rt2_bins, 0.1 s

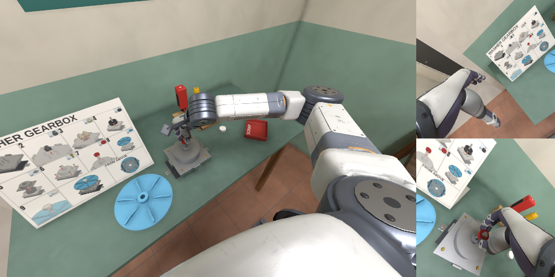R 515 -144 146, 0 0 -100, 98 18 0, 21, tips 15 27 124, 24 62 126, 6 65 125, -9 41 57, -21 41 52. L 330 464 387, 0 0 -100, -100 0 0, 96, tips 15 12 123, 21 -106 124, 4 -106 125, -13 -107 122, -28 -104 102. Base. Head -28 48. Camera 120 -37 595, 59 -31 -74, -47 -88 0

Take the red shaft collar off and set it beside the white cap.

0 130 122 138 128 128 124 237 128 128 128 128 128 128 128 128 128 128 128 128 128 128 128 128 128 128 128 128 128 0 128 128 128 128 128 128 128 128 128 128 128 128 128 128 128 128 128 128 128 128
